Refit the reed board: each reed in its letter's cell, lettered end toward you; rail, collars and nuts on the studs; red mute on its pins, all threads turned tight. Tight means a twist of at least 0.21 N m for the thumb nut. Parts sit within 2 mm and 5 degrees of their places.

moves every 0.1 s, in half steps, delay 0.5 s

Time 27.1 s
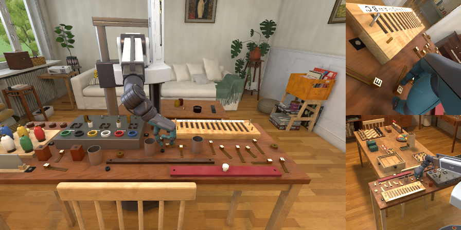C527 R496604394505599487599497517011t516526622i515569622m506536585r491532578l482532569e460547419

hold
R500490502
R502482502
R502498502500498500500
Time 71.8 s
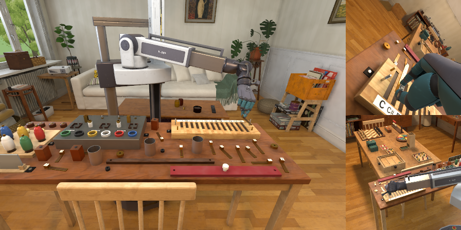C527 R588588436484598489505489401000t515542622i515566623m507533571r493529564l483531557e565537480

R387500434508438497500
R385500436508438497500
R382500442506436497500
R382498452504436498500
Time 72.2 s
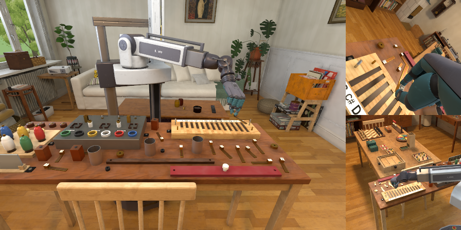C527 R569584425491599488541493409000t515542622i515566623m507533571r493529564l483531557e535532470

R381498462504438498500
R378500466504438498500
R379502464506438499500
R383510462508440501500
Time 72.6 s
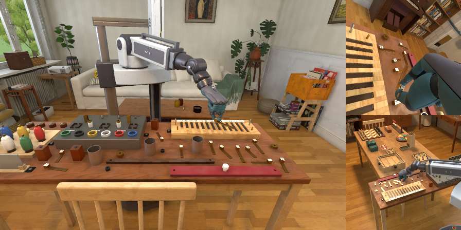C527 R545584411498600493577497437000t515542622i515566623m507533571r493529564l483531557e503531451

R410542470506454502500
R443574483504470502500
R472578496504484502500
R490562501502494502500
